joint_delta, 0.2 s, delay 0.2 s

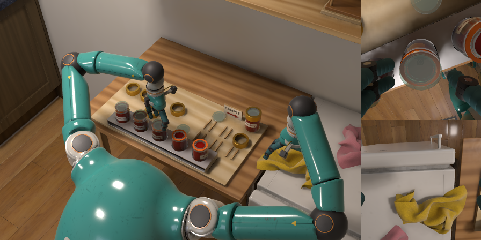R joints 151 103 -86 113 122 -113 -43, 375 -344 236, 0 1 -100, 0 100 1, 126, tips 0 -75 146, 12 74 147, -12 74 147. L joints 124 76 -67 126 -67 96 -36, 393 163 121, 1 0 -100, -44 -90 0, 60, tips 0 39 145, 12 -37 146, -12 -38 147. Torso joints 365. Base. Camera -513 -597 1383, 55 40 -73, 56 -83 -4

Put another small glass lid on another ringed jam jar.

R500500500500500500501500i500500500m500500500 L492408482377450512467501t500501500i500499500m500499500 B500500500
